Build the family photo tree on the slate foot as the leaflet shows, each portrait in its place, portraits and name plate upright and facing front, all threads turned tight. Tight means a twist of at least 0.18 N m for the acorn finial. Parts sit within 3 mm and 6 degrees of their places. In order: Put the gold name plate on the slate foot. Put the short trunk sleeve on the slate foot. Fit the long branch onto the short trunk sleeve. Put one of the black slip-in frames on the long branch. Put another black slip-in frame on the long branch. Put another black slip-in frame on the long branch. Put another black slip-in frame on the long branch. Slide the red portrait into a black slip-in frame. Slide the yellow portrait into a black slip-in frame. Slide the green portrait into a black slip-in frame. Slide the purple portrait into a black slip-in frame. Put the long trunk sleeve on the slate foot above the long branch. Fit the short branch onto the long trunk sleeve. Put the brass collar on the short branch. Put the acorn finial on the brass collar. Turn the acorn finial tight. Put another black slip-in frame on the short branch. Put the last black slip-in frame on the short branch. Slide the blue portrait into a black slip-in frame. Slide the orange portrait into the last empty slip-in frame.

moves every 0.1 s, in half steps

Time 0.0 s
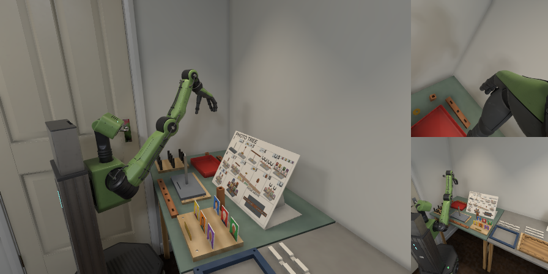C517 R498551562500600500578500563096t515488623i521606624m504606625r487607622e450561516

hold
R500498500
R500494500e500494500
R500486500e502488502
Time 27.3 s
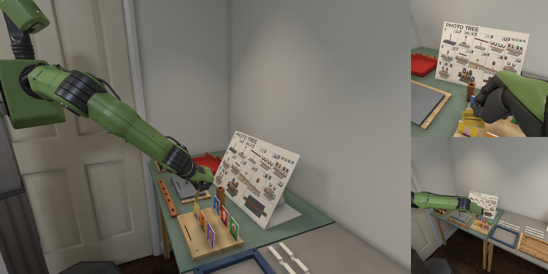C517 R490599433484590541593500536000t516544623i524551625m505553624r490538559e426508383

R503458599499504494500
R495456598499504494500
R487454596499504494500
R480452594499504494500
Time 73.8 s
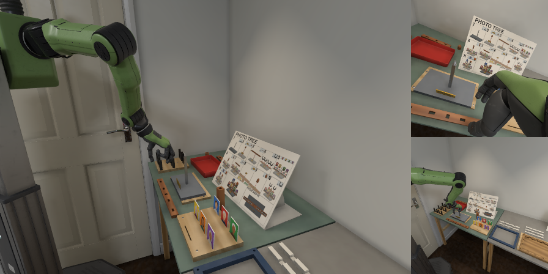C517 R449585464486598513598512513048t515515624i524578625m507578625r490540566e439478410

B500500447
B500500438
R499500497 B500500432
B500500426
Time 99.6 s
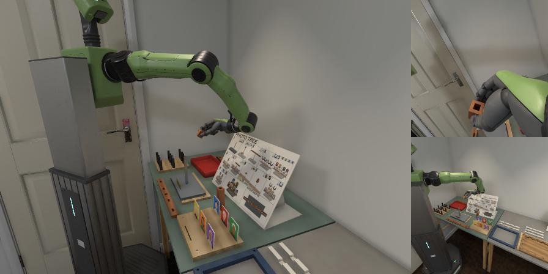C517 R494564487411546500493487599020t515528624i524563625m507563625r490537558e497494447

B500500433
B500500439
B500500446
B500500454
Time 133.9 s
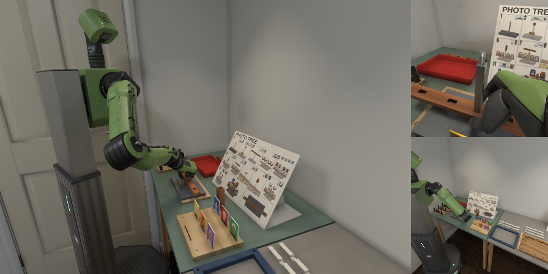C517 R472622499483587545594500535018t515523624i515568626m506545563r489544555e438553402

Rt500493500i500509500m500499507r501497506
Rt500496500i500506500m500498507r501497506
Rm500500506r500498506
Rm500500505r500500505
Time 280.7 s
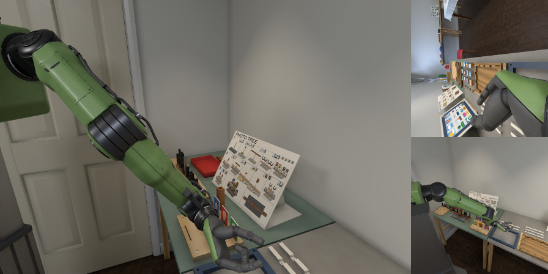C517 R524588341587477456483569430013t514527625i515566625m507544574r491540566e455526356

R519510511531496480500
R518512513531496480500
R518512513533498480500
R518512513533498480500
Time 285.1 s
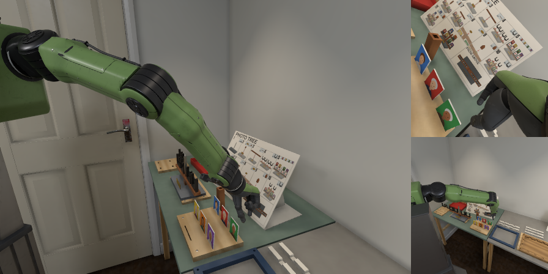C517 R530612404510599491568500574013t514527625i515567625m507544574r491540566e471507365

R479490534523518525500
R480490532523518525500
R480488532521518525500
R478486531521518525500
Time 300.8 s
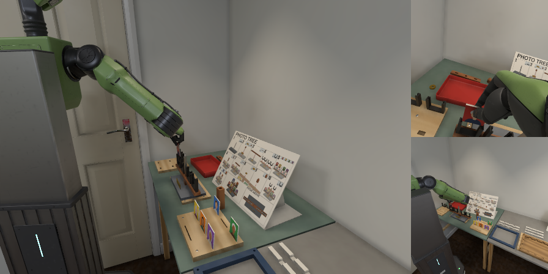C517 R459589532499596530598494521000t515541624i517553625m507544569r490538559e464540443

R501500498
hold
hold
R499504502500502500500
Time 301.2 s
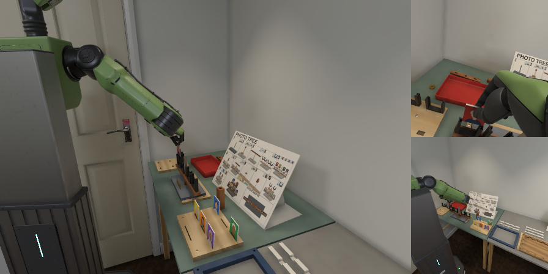C517 R459589531499596530598494521000t515541624i517553625m507544569r490538559e464540443

R498508504501502503500
R499508502
R500504500
R500504500
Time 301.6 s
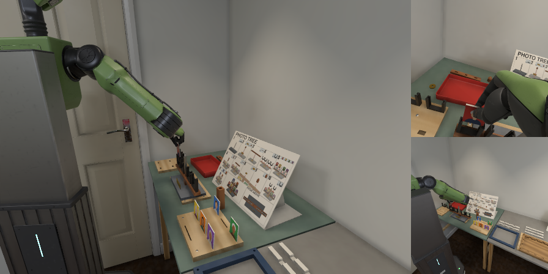C517 R459590532498595530598495520000t515541624i517553625m507544569r490538559e464541443

R502506501
R502510501499500502500
R500512500
R500508500
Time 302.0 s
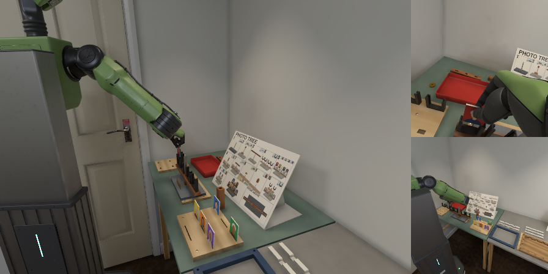C517 R460592532497596529598496520000t515541624i517553625m507544569r490538559e463542443

hold
hold
R498500499
hold
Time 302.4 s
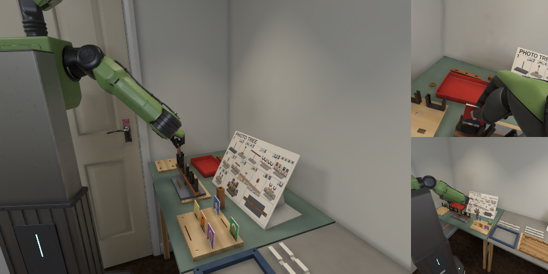C517 R460593532497596529598496521000t515541624i517553625m507544569r490538559e463542443

hold
hold
R500504500e500506500
R500518500e500520500
R500534500e500534500
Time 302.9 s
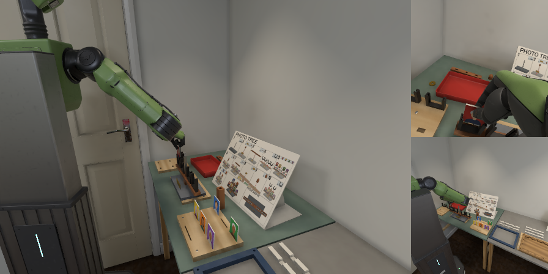C517 R460594532497596529598496520000t515541624i517553625m507544569r490538559e463544443

R500542500e500542500
R499540502e500542500
R497528501e500530500
hold
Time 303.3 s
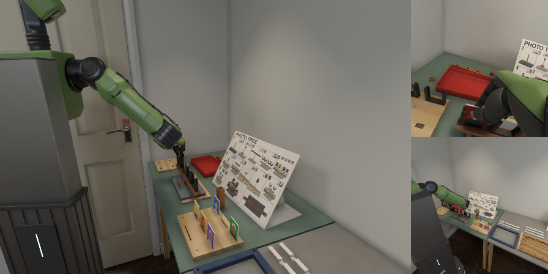C517 R460602532497596530598496521000t515541624i517553625m507544569r490538559e463552443

hold
hold
hold
Rt501510496i501490496
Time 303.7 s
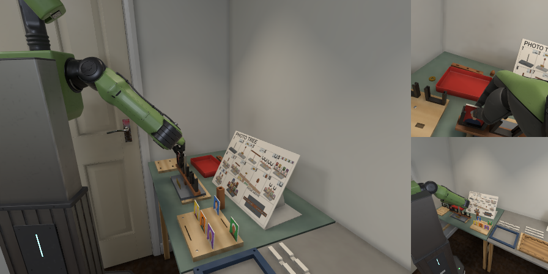C517 R460602532497595530598496521000t515541624i517553625m507544569r490538559e463552443

Rt501505499i501496499
Rt500499500i501500500
Rt500498500i500501500
Rt500497500i499502500
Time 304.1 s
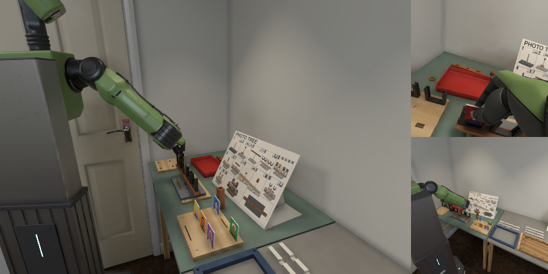C517 R460602532497596530598496521000t514539624i517555626m507544569r490538559e463552443

Rt500496500i499504500
Rt500491500i499509500m500500502r500501502
R500500500t501490500i499510500r500501504
Rm500500502r500501505
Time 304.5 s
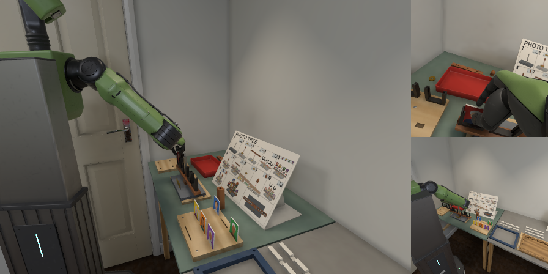C517 R460602532497596529598496521010t515530624i515564626m507544570r490539562e463552443

Rm500500502r500501504
Rm500500502r500501503
Rm500500502
Rm499500502
hold
Rm500500501
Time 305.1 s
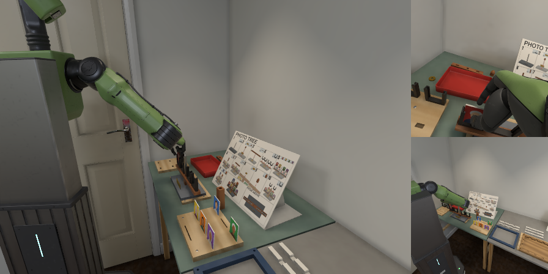C517 R460602532497596529598496521013t515527624i515567626m506544574r490540566e463552443

R499488497503500499500
R500470496504502495500
R499450493505502494500
R499434493509502491500
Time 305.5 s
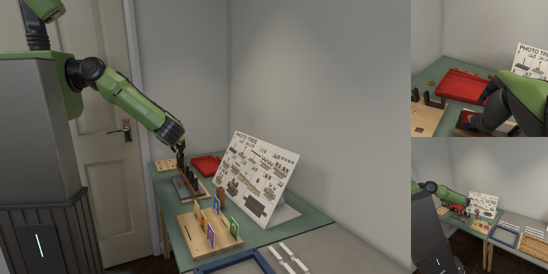C517 R460596531500595532598493519013t515527624i515567626m507544574r490540566e466548443

R498428495510502489500
R499430497510502489500
R498442499507502490500
R496454498506502492500
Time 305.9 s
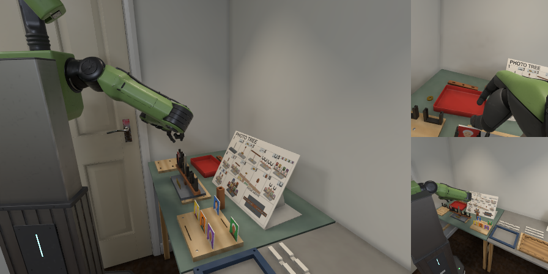C517 R460582531508592538597484517013t515527624i515567626m507544574r490540566e474537447

R498470499
hold
hold
hold
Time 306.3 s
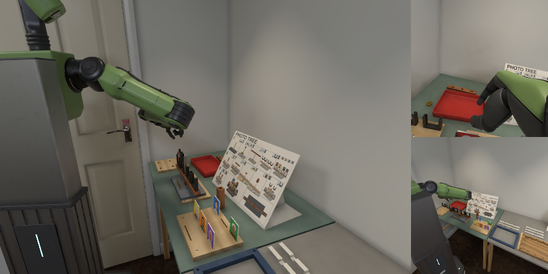C517 R460578530510591540597482516013t515527624i515567626m507544574r490540566e475535448

B500500498
B499500490
B497500475
B494500459
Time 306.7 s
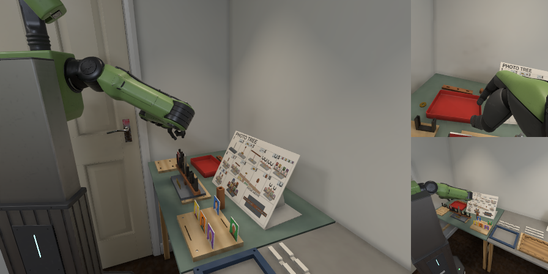C517 R464579525512591539598482512013t515527624i515567626m507544574r490540566e475535444

R501498494 B492500446
R500498494500502500500 B491500437
B491501430
R500500500 B490501427
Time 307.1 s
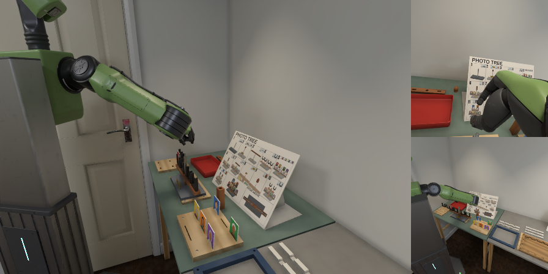C517 R478578499519591536598482492013t515527624i515567626m507544574r490540566e473536419

B490501427
B491501432
B492501440
B493500452
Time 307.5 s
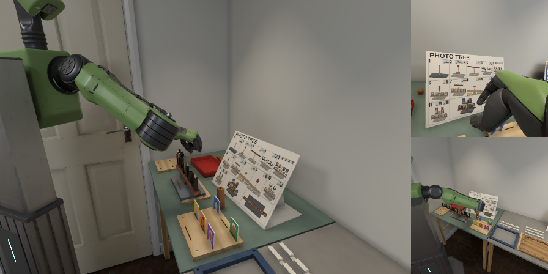C517 R486578470526591532595482473013t515527624i515567626m507544574r490540566e467535392

B495500465
R500500504 B497500480
R500500504
R500500504500498500500
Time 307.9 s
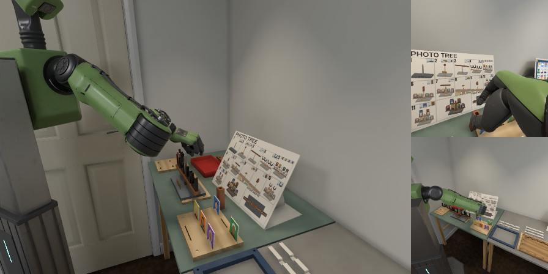C517 R488578463528591530593482469013t515527624i515567626m507544574r490540566e463536383

hold
R500500502500500500500
hold
hold
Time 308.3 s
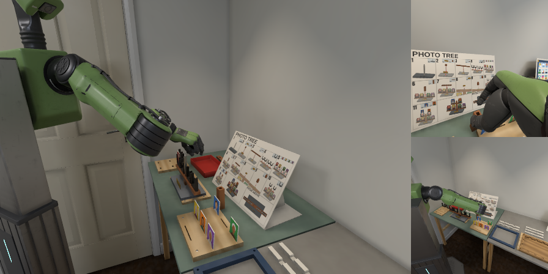C517 R488578463527591530593482469013t515527624i515567626m507544574r490540566e463536384

R500496500
R500484500e500482500
R500468500e500466500
R500456500e500456500
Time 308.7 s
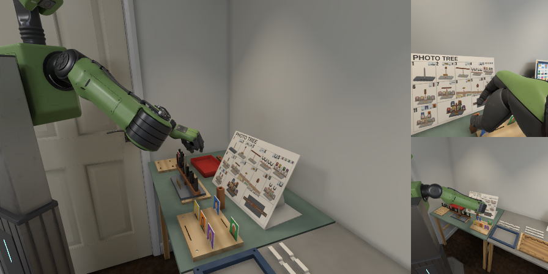C517 R488574464527591530593482469013t515527624i515567626m507544574r490540566e463532384

R500458500e500456500
R500470500e500468500
R500488500
hold
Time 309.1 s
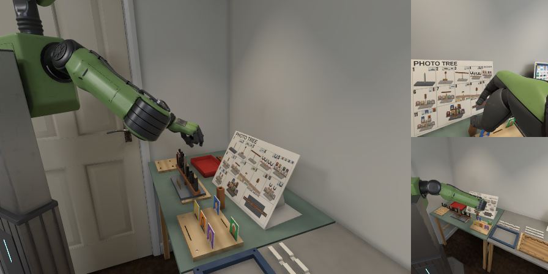C517 R488569463527591530593482469013t515527624i515567626m507544574r490540566e463526384

hold
hold
R500502500500498500500
R504516496494492500500
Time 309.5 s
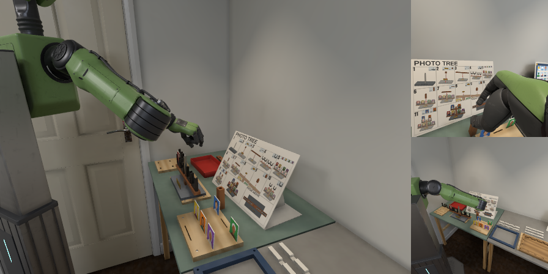C517 R488569463527591530594482470013t515527624i515567626m507544574r490540566e463526383

R507536488490486502500
R511558479484478505500
R513570471480472507500
R508576466478470509500
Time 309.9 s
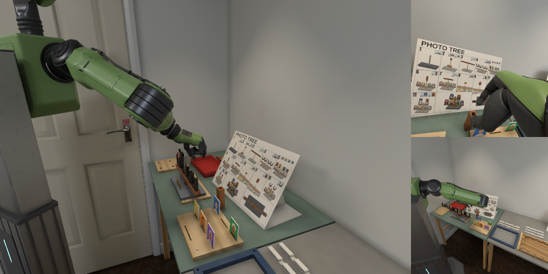C517 R490582458519596523598483489013t515527624i515567626m507544574r490540566e466517381

R504576460481470511500
R500572454481470513500
R497570450481470515500
R495568446481472517500
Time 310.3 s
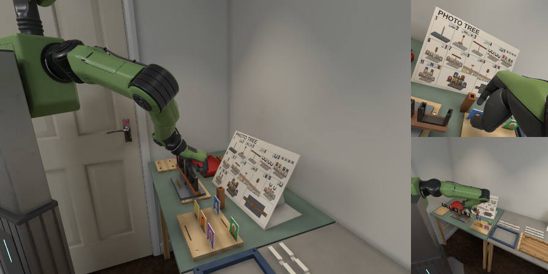C517 R490598448505599511599493513013t515527624i515567626m507544574r490540566e469507381

R491562442481474517500
R489550446483476515500
R492538454487480513500
R494526464491486510500
